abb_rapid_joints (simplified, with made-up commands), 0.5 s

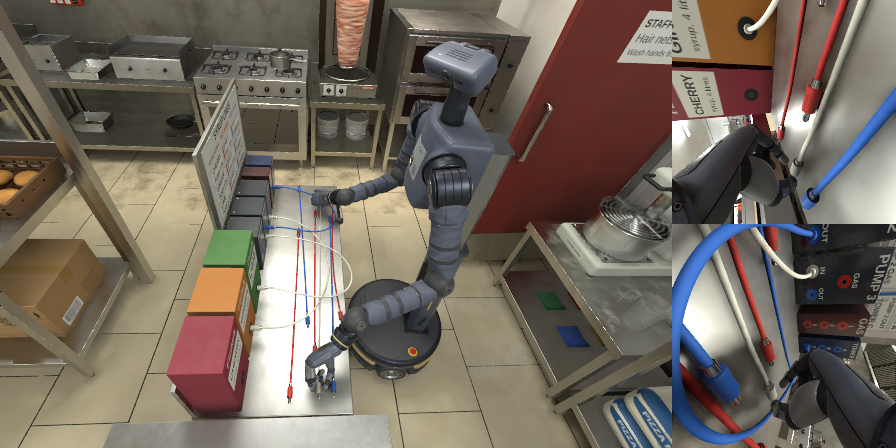R joints 2 13 -37 100 -44 -81 19, 461 -219 26, 7 -73 -68, 100 10 0, 9, tips 16 30 124, 15 64 125, 6 44 74, -10 40 66, -21 39 60. L joints -12 12 32 96 -11 -40 -27, 379 603 25, -7 73 -68, -99 -10 0, 9, tips 15 -30 124, 15 -64 125, 6 -43 74, -10 -40 66, -22 -39 60. Torso joints 834. Base. Camera 366 924 1002, 1 -72 -70, -100 -7 6
T_ROB_R: MoveAbsJ [1.9,12.6,-36.8,99.9,-44.3,-80.9,18.6], v10, fine, tool0;
T_ROB_R: g_MoveTo 9.2;
T_ROB_R: Set_thumb [15.5,29.8,124.4];
T_ROB_R: Set_index [15.5,64.4,125.1];
T_ROB_R: Set_middle [6.2,43.6,73.7];
T_ROB_R: Set_ring [-9.7,40.5,66.1];
T_ROB_R: Set_little [-21.1,38.9,59.7];
T_ROB_L: MoveAbsJ [-12.1,12.1,31.7,96.4,-11.1,-40.1,-27.1], v10, fine, tool0;
T_ROB_L: g_MoveTo 9.0;
T_ROB_L: Set_thumb [15.0,-29.6,124.0];
T_ROB_L: Set_index [15.5,-64.0,125.2];
T_ROB_L: Set_middle [6.0,-43.1,74.2];
T_ROB_L: Set_ring [-9.8,-40.4,66.3];
T_ROB_L: Set_little [-21.5,-38.8,59.6];
Set_torso [833.6];
Set_base [0.0,0.0,0.0];

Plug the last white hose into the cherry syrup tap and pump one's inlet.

T_ROB_R: MoveAbsJ [3.0,12.4,-39.4,96.8,-44.7,-80.9,21.9], v40, fine, tool0;
T_ROB_R: g_MoveTo 9.6;
T_ROB_R: Set_thumb [15.9,30.1,124.4];
T_ROB_R: Set_index [15.3,64.2,125.0];
T_ROB_R: Set_middle [6.0,44.1,73.3];
T_ROB_R: Set_ring [-9.8,40.6,65.5];
T_ROB_R: Set_little [-20.9,38.8,59.7];
T_ROB_L: MoveAbsJ [-13.0,12.5,28.9,95.0,-14.6,-38.8,-21.9], v40, fine, tool0;
T_ROB_L: Set_thumb [15.7,-29.4,124.3];
T_ROB_L: Set_index [15.4,-63.8,125.2];
T_ROB_L: Set_middle [5.8,-43.4,73.7];
T_ROB_L: Set_ring [-9.9,-40.7,65.9];
T_ROB_L: Set_little [-21.3,-38.7,59.6];
Set_base [0.1,0.0,0.0];
